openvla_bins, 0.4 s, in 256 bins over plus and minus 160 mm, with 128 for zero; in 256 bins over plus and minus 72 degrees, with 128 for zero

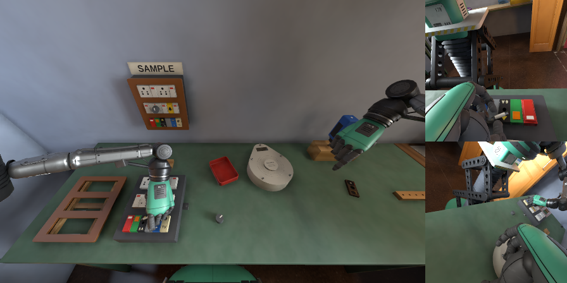R 421 66 457, 2 73 68, -86 36 -36, 43, tips 15 7 125, 15 87 125, 7 44 74, -10 40 66, -22 39 59. L -203 244 453, -39 77 50, -40 -63 66, 7, tips 18 -32 107, 18 -63 108, 6 -44 74, -9 -40 66, -21 -39 60. Base. Head 0 38. Camera 538, 0 -72 -69

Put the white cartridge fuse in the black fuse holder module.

128 128 128 128 128 128 115 128 128 128 128 128 128 128 128 128 128 128 128 128 128 128 128 129 128 128 127 127 17 128 128 128 128 128 128 128 128 128 127 128 127 128 128 128 128 128 128 128 128
